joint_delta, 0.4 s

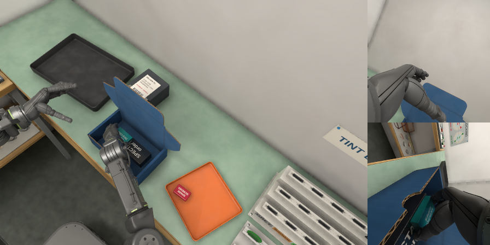R joints 60 28 -71 98 50 -49 -31, 572 9 57, 57 -3 -82, 6 100 0, 72, tips 11 -3 104, 16 84 106, 3 79 106, -11 77 102, -23 78 90. L joints 88 49 -75 143 15 -81 147, 483 53 362, 62 -73 -28, -79 -55 -28, 81, tips 13 10 103, 18 -89 104, 3 -89 105, -11 -90 102, -24 -88 86. Torso joints 805. Base. Camera 318 -401 981, 44 24 -87, 59 -81 7

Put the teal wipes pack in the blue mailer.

R507501503504507492500509t501494499i501503499m500509500r500510500l500508496 L500500500501500500500500 B500500500
